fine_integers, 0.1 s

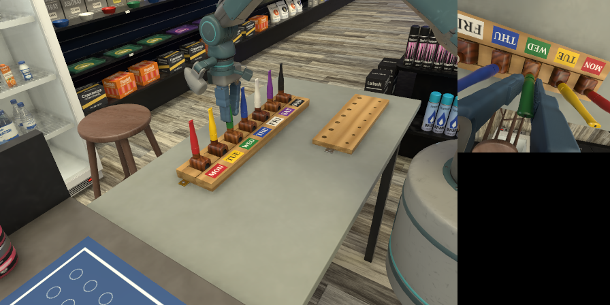R 658 146 105, -2 2 -100, -29 96 3, 19. Base. Camera -75 642 559, 69 -47 -55, -60 -80 -8
65784,14598,10454,4515,-30895,-359,1939,0,0,0

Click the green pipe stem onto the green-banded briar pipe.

65783,14563,9627,4517,-30911,-359,0,14,-4,1
